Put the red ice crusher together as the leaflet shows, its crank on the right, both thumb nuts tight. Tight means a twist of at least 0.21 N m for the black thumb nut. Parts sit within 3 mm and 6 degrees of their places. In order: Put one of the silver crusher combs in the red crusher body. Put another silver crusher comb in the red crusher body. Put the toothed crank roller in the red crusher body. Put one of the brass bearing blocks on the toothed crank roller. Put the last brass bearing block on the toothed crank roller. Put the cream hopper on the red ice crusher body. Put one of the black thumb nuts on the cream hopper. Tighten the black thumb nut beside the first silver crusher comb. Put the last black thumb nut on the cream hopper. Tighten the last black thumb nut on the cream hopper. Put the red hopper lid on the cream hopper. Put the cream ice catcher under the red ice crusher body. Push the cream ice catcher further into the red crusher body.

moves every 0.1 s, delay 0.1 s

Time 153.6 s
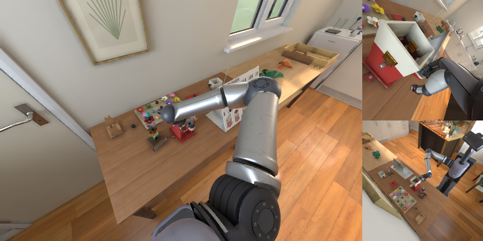C550 R505630349500600500575501566022t513515604i514562605m505537562r492534555e555555320 E465550

R507500505i498510500
R508500504
R508500502
R508500501i498504500
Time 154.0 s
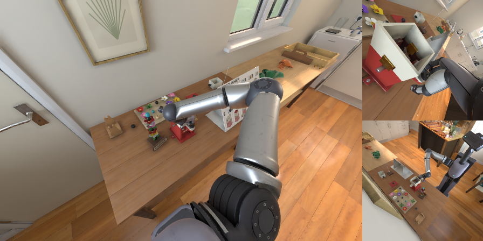C550 R507631351499600500575501566025t513515604i513569605m505537562r492534555e556555319 E465550

R508500499i498502500
R508499498i498499500
R508499497i498498500
R507499496i499495500
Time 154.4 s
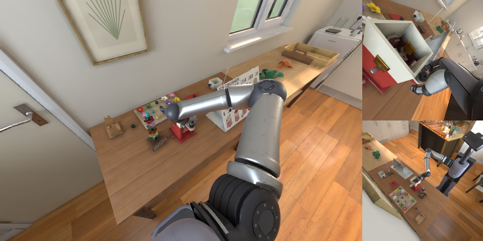C550 R509631351499600500575501566026t513515604i511570605m505537562r492534555e558556318 E465550

R506499495i500495500
R505500494i500494500
R504499492i500493500
R503499491i500493500
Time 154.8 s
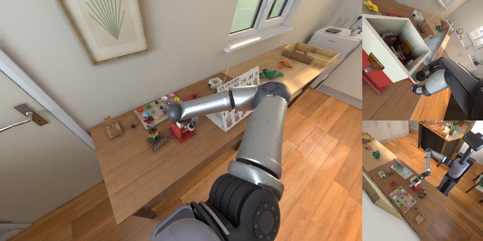C550 R511631350500600500575501566025t513515604i512568606m505537562r492534555e561557317 E465550

R502499491i501492500
R500499490i501491500
R498499490i501491499e503504500
R497499490i501490499
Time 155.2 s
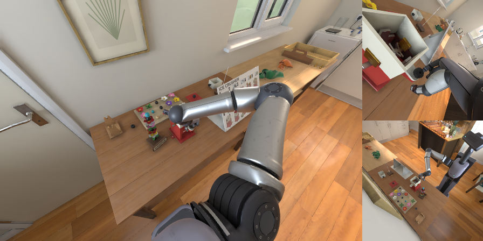C550 R512631347500600500575500566025t513515604i512568606m505537562r492534555e561557317 E465550

R496499491i501489499
R494499492i502489499
R492499493
R491499494i502490498
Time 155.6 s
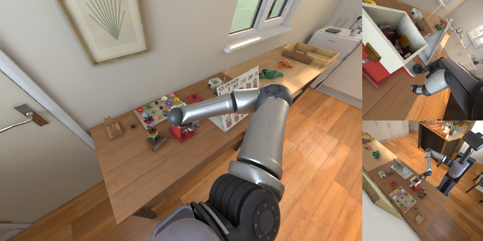C550 R511631345500600500575501566021t513515604i512561605m505537562r492534555e561558317 E465550

R490499496i502491498
R490500498i501498499
R491500499i501502501
R491500500i500506501
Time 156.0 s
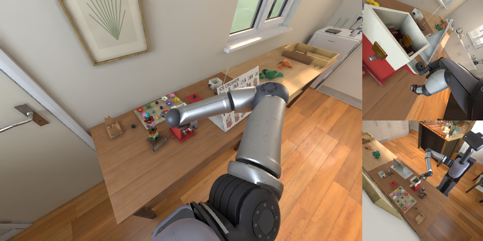C550 R509631344500600500575500566019t513515604i513557604m505537562r492534555e559557318 E465550

R492500502i500507501
R492500504i500506501
R492500505i500506501
R493500506i500507501
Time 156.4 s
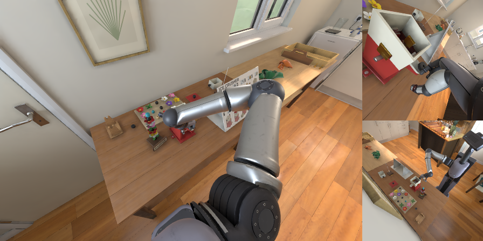C550 R506631345500600500575500566021t513515604i513560605m505537562r492534555e556556320 E465550

R495500507i500507501
R496500508i500507501
R497500508i500508501
R499500509
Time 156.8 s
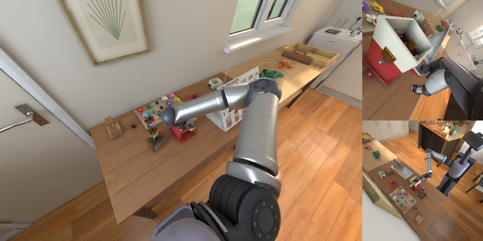C550 R505631347500600500575501566021t513515604i513561606m505537562r492534555e555555320 E465550

R501500508i500508500
R503501508i500508500
R505501507i500509500
R506500506i499509500
